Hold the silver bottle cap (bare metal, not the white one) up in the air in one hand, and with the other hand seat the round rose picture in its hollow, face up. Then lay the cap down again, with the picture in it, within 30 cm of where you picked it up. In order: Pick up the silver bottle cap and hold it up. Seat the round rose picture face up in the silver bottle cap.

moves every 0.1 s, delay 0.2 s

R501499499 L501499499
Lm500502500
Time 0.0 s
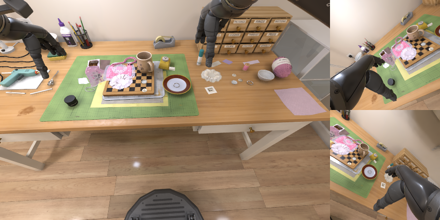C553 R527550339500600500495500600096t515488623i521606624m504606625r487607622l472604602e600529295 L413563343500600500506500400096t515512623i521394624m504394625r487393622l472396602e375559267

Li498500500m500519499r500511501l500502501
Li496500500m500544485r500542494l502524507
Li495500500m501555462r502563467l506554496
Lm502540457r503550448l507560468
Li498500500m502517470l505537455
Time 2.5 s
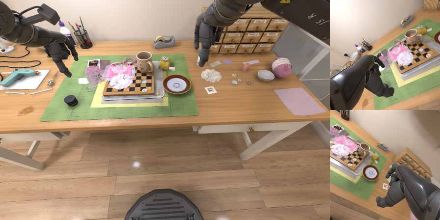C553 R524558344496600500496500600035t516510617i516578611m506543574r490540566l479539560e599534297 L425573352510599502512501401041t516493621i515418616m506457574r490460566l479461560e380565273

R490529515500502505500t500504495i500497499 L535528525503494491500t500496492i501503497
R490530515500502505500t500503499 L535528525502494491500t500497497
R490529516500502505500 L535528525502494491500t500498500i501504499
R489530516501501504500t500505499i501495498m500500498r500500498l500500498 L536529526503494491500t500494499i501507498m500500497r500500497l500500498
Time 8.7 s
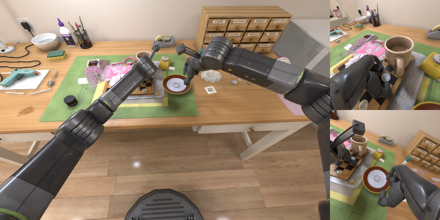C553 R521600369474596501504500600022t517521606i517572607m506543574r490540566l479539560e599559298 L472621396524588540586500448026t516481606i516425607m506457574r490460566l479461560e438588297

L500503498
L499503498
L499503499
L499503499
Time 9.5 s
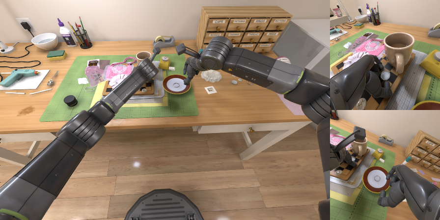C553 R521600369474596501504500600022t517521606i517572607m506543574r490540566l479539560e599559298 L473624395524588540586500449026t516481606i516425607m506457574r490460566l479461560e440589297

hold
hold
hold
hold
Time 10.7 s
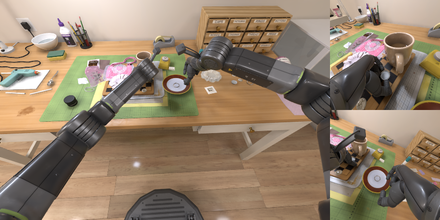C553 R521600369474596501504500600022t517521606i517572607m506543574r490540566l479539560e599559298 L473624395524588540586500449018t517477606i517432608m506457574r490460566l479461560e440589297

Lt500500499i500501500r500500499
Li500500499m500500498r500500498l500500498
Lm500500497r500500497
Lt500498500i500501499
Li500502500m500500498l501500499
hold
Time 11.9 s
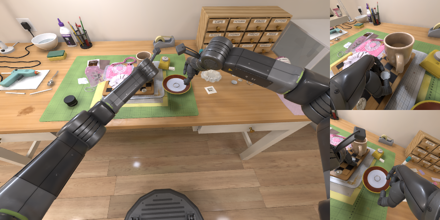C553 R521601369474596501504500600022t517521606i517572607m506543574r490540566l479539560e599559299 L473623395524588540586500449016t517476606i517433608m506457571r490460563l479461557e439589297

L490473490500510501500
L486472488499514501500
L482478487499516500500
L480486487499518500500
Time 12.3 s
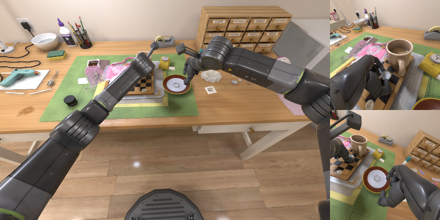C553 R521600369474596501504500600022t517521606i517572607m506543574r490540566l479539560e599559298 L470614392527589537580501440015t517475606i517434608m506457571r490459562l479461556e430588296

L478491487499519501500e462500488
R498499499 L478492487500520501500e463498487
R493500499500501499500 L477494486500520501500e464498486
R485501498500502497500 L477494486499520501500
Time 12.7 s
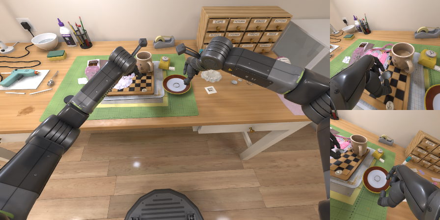C553 R522601369474596501503500600022t517521606i517572607m506543574r490540566l479539560e599559298 L463609387534590528562501422015t517475606i517434608m506457571r490459562l479461556e416589291

R473503497499504495500 L477493487499520500500
R463505497499506494500 L478493487500520500500
R457507496499507493500 L478494487500520501500
R454508495499508492500 L478494487500520501500
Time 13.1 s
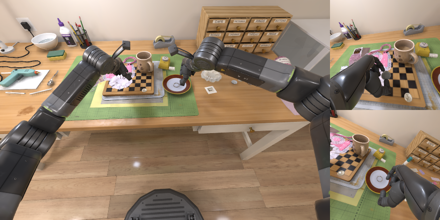C553 R514602368478598501508501600022t517521606i517572607m506543574r490540566l479539560e590559304 L454606381540590517538501407015t517475606i517434608m506457571r490459562l479461556e403587284

R453507496499508492500 L479493487499519501500
R453507496499508492500 L479494487499519501500
R454507496499508492500 L481494488500518500500
R455508495499507492500 L483494489500516500500
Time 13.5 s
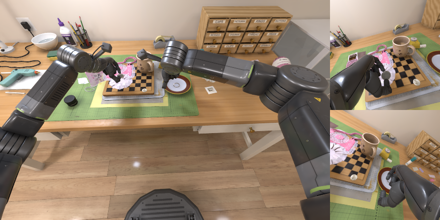C553 R496606367489599501519501598022t517521606i517572607m506543574r490540566l479539560e567558310 L445605375541591505511500401015t517475606i517434608m506457571r490459562l479461556e395584280

R462511497499505494500 L488495492500512501500
R472515499500504496500 L494496495500508501500
R481520501 L498498497
R487521502
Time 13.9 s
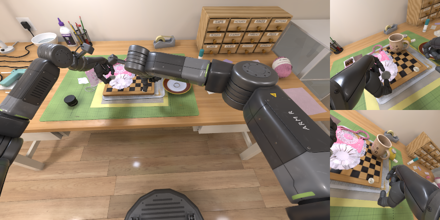C553 R479610366499600500528501596022t517521606i517572607m506543574r490540566l479539560e545559310 L439603371541591497490501401015t517475606i517434608m506457571r490459562l479461556e392583278

R492519502
R494515502
R497507501
hold
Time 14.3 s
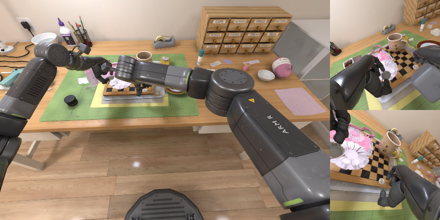C553 R474619367500600500529500596022t517521606i517572607m506543574r490540566l479539560e538562309 L439603371540591496488500401015t517475606i517434608m506457571r490459562l479461556e392583278

R501499499
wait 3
R502498499 L502498499
R503498499 L503498499
hold
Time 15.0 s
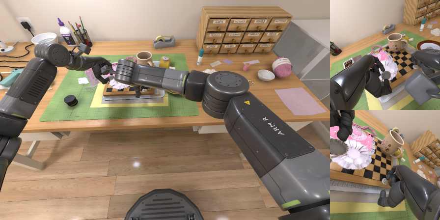C553 R473620367500600500529500596022t517521606i517572607m506543574r490540566l479539560e538563309 L439603371540591496488500401015t517475606i517434608m506457571r490459562l479461556e392583278

hold
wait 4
R501500499
R502502498
R502504498
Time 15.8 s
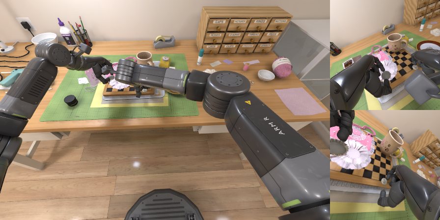C553 R473620367500600500529500596022t517521606i517572607m506543574r490540566l479539560e538563309 L439603371540591496488500401015t517475606i517434608m506457571r490459562l479461556e392583278

R502504498
R501503499
R501503499
R501503499
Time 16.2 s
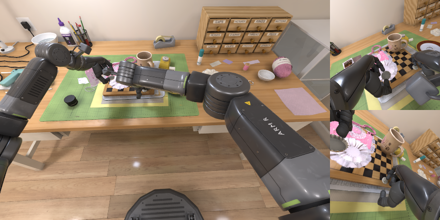C553 R474622367500600500529500596022t517521606i517572607m506543574r490540566l479539560e538564309 L439603371540591496488500401015t517475606i517434608m506457571r490459562l479461556e392583278

R501503499
R501502499
R501498499
R501498499
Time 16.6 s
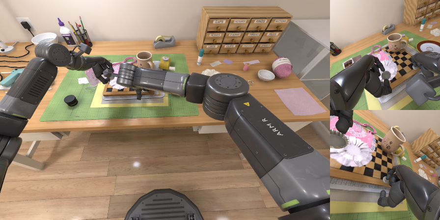C553 R474623367500600500529500596022t517521606i517572607m506543574r490540566l479539560e538565308 L439603371540591496488500401015t517475606i517434608m506457571r490459562l479461556e392583278

Ri500501501
hold
hold
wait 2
R501499499500501500500
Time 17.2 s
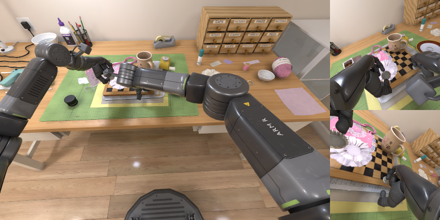C553 R474623367500600500529500596022t517521606i517573608m506543574r490540566l479539560e538564309 L439603371540591496488500401015t517475606i517434608m506457571r490459562l479461556e392583278

R502499498500503500500
R504499498500504500500i499500500
R506499498500506500500
R507499498500508500500
R507499497499508500500
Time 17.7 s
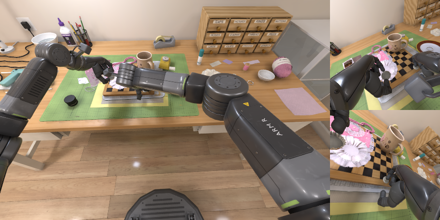C553 R475623367500600500534500594022t517521606i517573607m506543574r490540566l479539560e538564308 L439603371540591496488500401015t517475606i517434608m506457571r490459562l479461556e392583278

R507500497499508500500
R507500497500508500500
R506500497500508500500
R506499497500508500500
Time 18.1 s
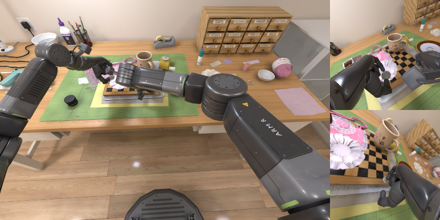C553 R477623366500600500545500589022t517521606i517572607m506543574r490540566l479539560e537565308 L439603371540591496488500401015t517475606i517434608m506457571r490459562l479461556e392583278

R507499497500509500500i499501501
R507499497500509500500
R507500497500508500500
R507500497500508500500
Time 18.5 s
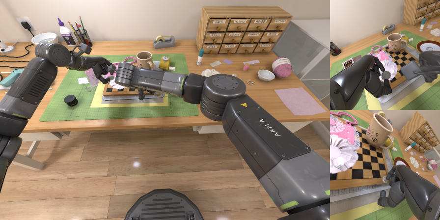C553 R480623365500600500556500583022t517521606i517572607m506543574r490540566l479539560e536565308 L439603371540591496488500401015t517475606i517434608m506457571r490459562l479461556e392583278

R507499497500508500500
R506499497500507500500
R505500498500506500500
R504500498499504500500
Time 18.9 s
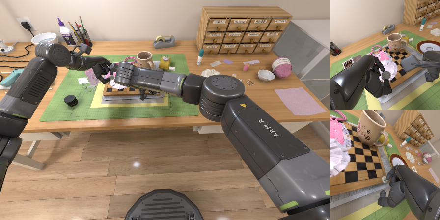C553 R482623364500600500564500576022t517521606i517573608m506543574r490540566l479539560e536565308 L439603371540591496488500401015t517475606i517434608m506457571r490459562l479461556e392583278

hold
hold
hold
hold
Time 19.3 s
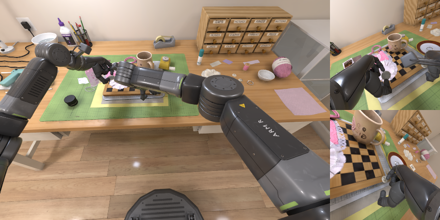C553 R483623364500600499567500574022t517521606i517572607m506543574r490540566l479539560e535565308 L439603371540591496488500401015t517475606i517434608m506457571r490459562l479461556e392583278

hold
hold
R502499499i499501501
R504499498
R505499498
R504500499
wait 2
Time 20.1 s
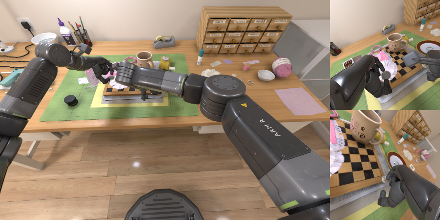C553 R484623364500600499567500574022t517521606i517573608m506543574r490540566l479539560e537565308 L439603371540591496488500401015t517475606i517434608m506457571r490459562l479461556e392583278

hold
hold
R502497501
R504495503
R509496509501500501500
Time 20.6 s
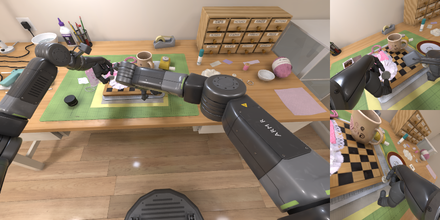C553 R484623364500600499567500574022t517521606i517573608m506543574r490540566l479539560e537565308 L439603371540591496488500401015t517475606i517434608m506457571r490459562l479461556e392583278

R511500512i500500499
R509504509i500499499
R503507502
R500505499
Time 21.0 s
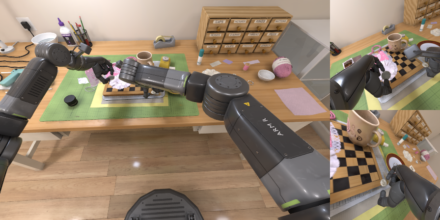C553 R487623368500600500567500574022t517521606i516573608m506543574r490540566l479539560e539565308 L439603371540591496488500401015t517475606i517434608m506457571r490459562l479461556e392583278

hold
hold
hold
hold
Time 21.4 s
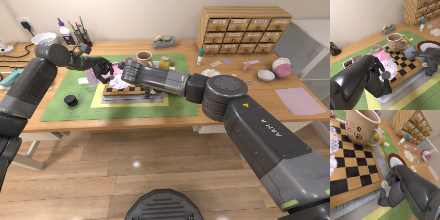C553 R487625368500600500567500574022t517521606i517573608m506543574r490540566l479539560e538566308 L439603371540591496488500401015t517475606i517434608m506457571r490459562l479461556e392583278

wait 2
R502498500t500505500i501495500
R503498500
R503498500i500495500
Rt500502500i500495500
Ri500495500
Rt500502500i500495500
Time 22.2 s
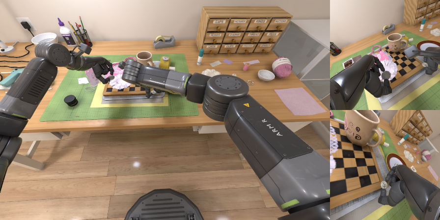C553 R488625368500600500567500574015t517526606i517567608m506543574r490540566l479539560e539565308 L439603371540591496488500401015t517475606i517434608m506457571r490459562l479461556e392583278

Rt501503500i501495500
R501499499t501504500i501495500
Rt500499500i500499500
Rt500501499i500499498m500500499r500500498l500500499
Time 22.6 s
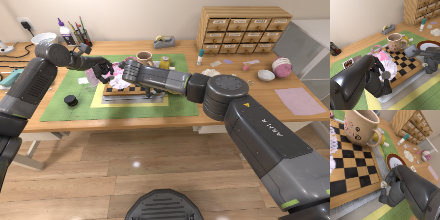C553 R488625368500600500567500574009t517528606i518562608m506543574r490540566l479539560e539565308 L439603371540591496488500401015t517475606i517434608m506457571r490459562l479461556e392583278

Rm500500497r500500497l500500498
Rt500503499i500497499l501500497
Rm500500497r500501498
R501496499r500501498 L502498499
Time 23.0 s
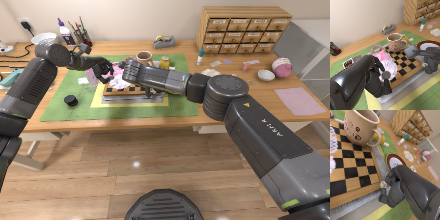C553 R488625368500600500567500574009t518528606i518562607m506543572r490540564l478539558e539565308 L439603371540591496488500401015t517475606i517434608m506457571r490459562l479461556e392583278

R501494499 L504499499
R501490499m500500499 L507499500500500499500
R501488499501499501500 L509499500
R501487501502497504500 L510499500501499498500
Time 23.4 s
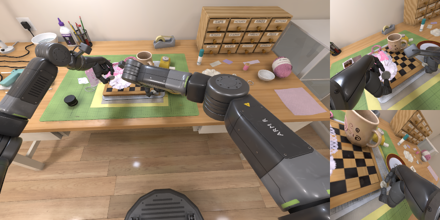C553 R488623368500600500567500574008t518529606i518561608m506543570r490541562l479539556e539564309 L440603371540591496488500401015t517475606i517434608m506457571r490459562l479461556e393583279

R501489501503495508500 L512499500501499498500
R501488502504493511500 L514499500501499498500
R501487503505491514500 L516499501500500498500
R501485504506491515500 L516500500500500498500
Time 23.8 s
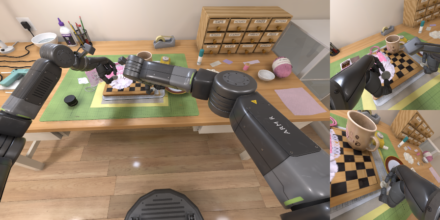C553 R487619369492600503563503578008t518529606i518561608m506543569r490541562l479539556e547563310 L444603372543590497489501401015t517475606i517434608m506457571r490459562l479461556e394584279

R501485503506490516500 L515500500501499498500
R500485503506490516500 L515500500501499497500
R500486504507490516500 L515499501
R500486504507490516500 L515499501501499498500
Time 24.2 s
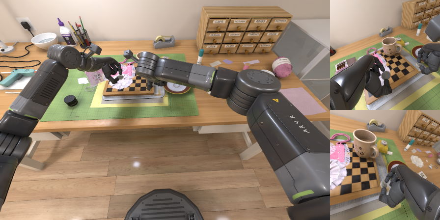C553 R486613371470595508550508586008t518529606i518561608m506543569r490541562l479539556e561563310 L450603372546589498490502401015t517475606i517434608m506457571r490459562l479461556e396586280

R501486504506490516500 L515499501501499498500
R501486504506490517500 L515500500500499497500
R500486504506490517500 L515499500500499497500
R500488504506490515500 L515500500
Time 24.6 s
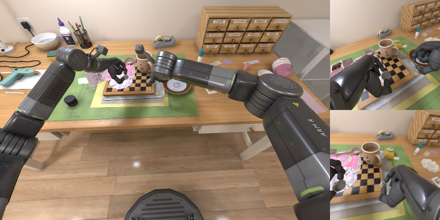C553 R485607373449585511536510593008t518529606i518561608m506543569r490541562l479539556e573566308 L456603373549587499491504400015t517475606i517434608m506457571r490459562l479461556e399587281

R499488503506491514500 L515500501501500498500
R498492502505493512500 L515500501501500497500
R496494500504494510500 L514500500
R493496499503495509500 L515499500501499498500
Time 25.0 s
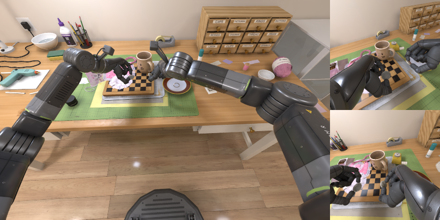C553 R483602375431571509521508597008t518529606i518561608m506543569r490541562l479539556e581570305 L462604374552585499492504400015t517475606i517434608m506457571r490459562l479461556e402589283

R492496499503495508500 L515499500501499498500
R492496499503495508500 L514500500500499497500
R492497499503495508500 L513500500
R492497499503495508500 L511500500501500498500
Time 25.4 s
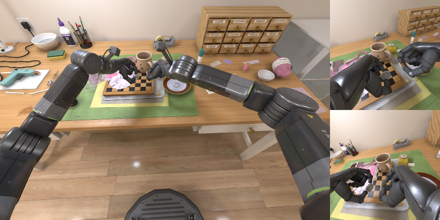C553 R480600375422562507512505599008t518529606i518561608m506543569r490541562l479539556e581573304 L468604374555584501493505400015t517475606i517434608m506457571r490459562l479461556e405590284

R492496499504496508500 L509499500
R493497499503496507500 L506499500500499499500
R494498499502497505500 L504498500
R497498499501498503500
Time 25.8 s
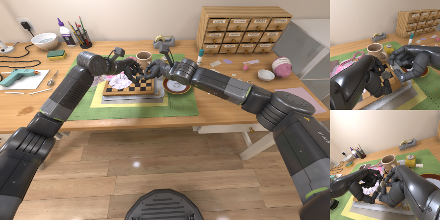C553 R476599374415553504505502600008t518529606i518561608m506543569r490541562l479539556e581576303 L472604375557582501493506400015t517475606i517434608m506457571r490459562l479461556e407591284

L501499499
hold
hold
hold
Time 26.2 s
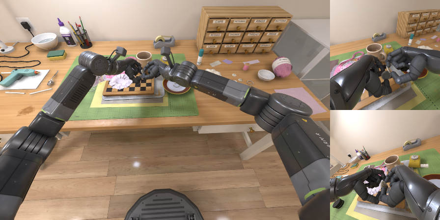C553 R475599374413550502503501600008t518529606i518561608m506543569r490541562l479539556e581577303 L473605375557582501494506400015t517475606i517434608m506457571r490459562l479461556e407591284

hold
R500499499
R499499499
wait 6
R500501498501501501500
R500503498501502501500
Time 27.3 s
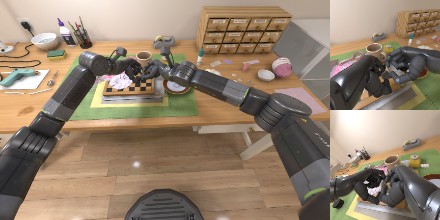C553 R475599374413550502503501600008t518529606i518561608m506543569r490541562l479539556e580577303 L473604375557582501494506400015t517475606i517434608m506457571r490459562l479461556e407591284

R499505498501502502500
R499504499
R499505499500501501500
R500503499
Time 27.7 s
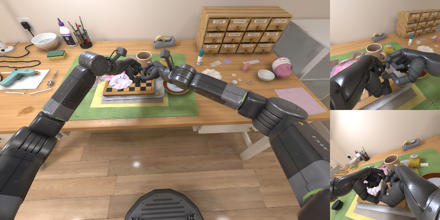C553 R474601374412548505505500600008t518529606i518561608m506543569r490541562l479539556e580581302 L473605375557582501494506400015t517475606i517434608m506457571r490459562l479461556e407591284

R501503499
R501502499
hold
hold
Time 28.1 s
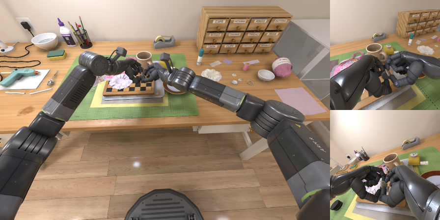C553 R474603374412547505506500600008t518529606i518561608m506543569r490541562l479539556e579582301 L473604375557582501494506400015t517475606i517434608m506457571r490459562l479461556e407591284

hold
Rt499500500i500498499
Rt499500500i500499500
Rt500499500i500501500
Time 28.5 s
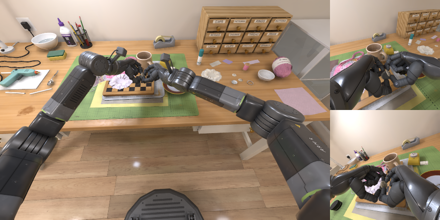C553 R474603374412548505506500600008t517529606i518561608m506543569r490541562l479539556e579582301 L473605375557582501494506400015t517475606i517434608m506457571r490459562l479461556e407591284

Rt501498500i500502500
Rt500497500i499503500
Rt500497500i499505500m500500502r500500501l500500501
Rt500499500m500500503r500500502l500500502
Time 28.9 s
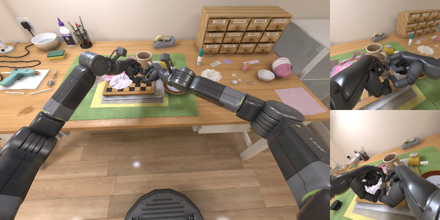C553 R474603374412548505506500600011t517527606i518563608m506543569r490541562l479539556e579582301 L473605375557582501494506400015t517475606i517434608m506457571r490459562l479461556e407591284

hold
Rm500500502r500500502l500500502
Rm500500502r500500502
hold
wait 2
